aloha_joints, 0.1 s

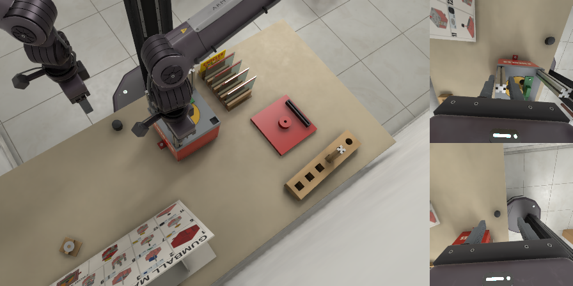R joints 118 54 -122 132 -72 5 50, 357 -205 1002, 0 0 -100, -91 -42 -1, 70. L joints 108 12 -115 90 -69 17 102, 490 23 999, 0 0 -100, -91 -42 0, 30. Torso joints 789. Base. Camera 816 10 1783, -34 13 -93, 18 98 7
[1.880, 0.206, -2.002, 1.564, -1.203, 0.299, 1.785, 0.28, 2.054, 0.942, -2.131, 2.305, -1.263, 0.094, 0.866, 0.64, 0.789, 0.000, 0.000, 0.000]

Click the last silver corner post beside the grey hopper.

[1.897, 0.208, -1.988, 1.568, -1.221, 0.314, 1.784, 0.28, 2.054, 0.943, -2.131, 2.305, -1.263, 0.094, 0.866, 0.64, 0.789, 0.000, 0.000, 0.000]
